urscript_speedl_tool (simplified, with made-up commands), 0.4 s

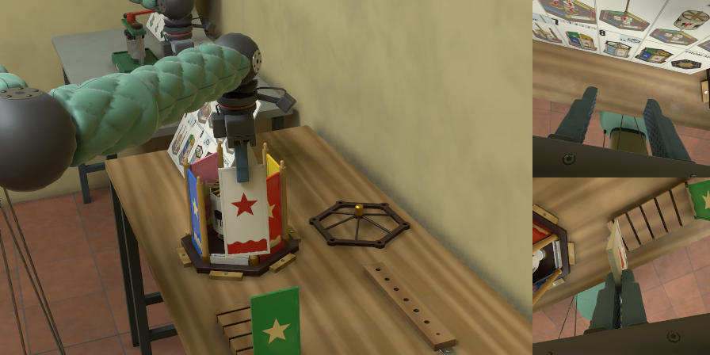R -69 605 1295, 1 100 0, 11 0 -99, 4. L -235 648 1923, 0 100 0, 33 0 -95, 50. Base. Camera 920, -2 43 90, 100 4 0

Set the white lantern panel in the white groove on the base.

right: speedl(in_tool([-0.030, -0.217, -0.110, -0.01, 0.01, 0.32]), a=5)
right: rq_move(255)
left: speedl(in_tool([0.000, 0.000, 0.000, 0.00, 0.00, 0.00]), a=5)
left: rq_move(138)
set_base([0.000, 0.000, 0.000])
